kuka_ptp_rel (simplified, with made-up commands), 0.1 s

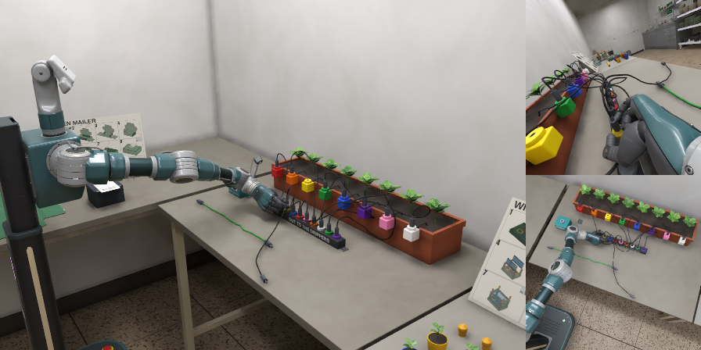R joints 81 9 -123 35 -135 86 3, 766 -291 47, 72 -47 -50, -49 -86 9, 13, tips 17 27 107, 17 66 108, 6 43 72, -10 41 64, -21 39 60. Torso joints 626. Base. Camera -275 -1713 836, 51 78 -35, 83 -56 -4

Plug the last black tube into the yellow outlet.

PTP_REL {A1 1.00, A2 1.14, A3 0.33, A4 2.34, A5 0.08, A6 0.33, A7 1.10}
GRIP(11.9)
SET_thumb({thumb_x 0.0, thumb_y 1.3, thumb_z -0.8})
SET_index({index_x 0.0, index_y -0.7, index_z 1.0})
